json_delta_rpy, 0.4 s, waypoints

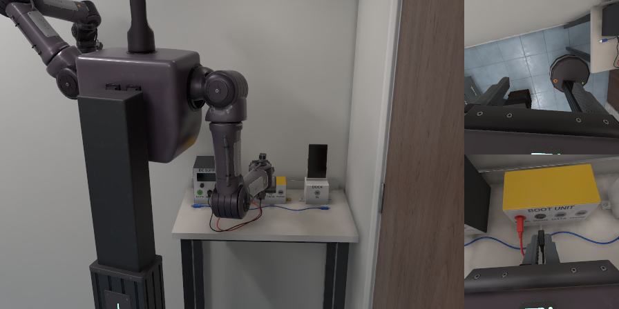R 519 -179 59, 61 19 -77, 30 -95 1, 10. L 374 415 452, 0 0 -100, 0 -100 0, 110. Base. Camera -1119 -699 874, 87 34 -35, 35 -94 -1

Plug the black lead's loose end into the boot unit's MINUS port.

{"right": {"position": {"x": 11.2, "y": 3.1, "z": 0.5}, "grip": 0.00}, "left": {"position": {"x": 0.3, "y": 0.1, "z": 0.0}}, "base": {"forward": -0.2, "left": 0.0, "turn_left": 0.0}}
